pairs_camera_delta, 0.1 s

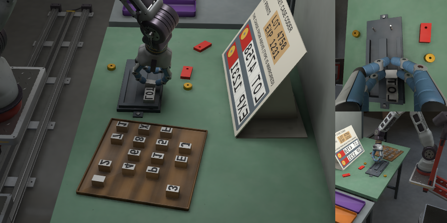R -46 -105 1577, -10 46 88, 99 14 4, 0, tips 18 -9 143, 18 7 142, -18 20 147, -18 -21 146. Camera 927, -1 -80 -60

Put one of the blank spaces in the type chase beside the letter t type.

position x=+1 y=+3 z=+3 thumb thumb_x=+0 thumb_y=+0 thumb_z=+0 index index_x=+0 index_y=-1 index_z=-1 middle middle_x=+0 middle_y=-15 middle_z=-5 ring ring_x=+0 ring_y=+13 ring_z=-4
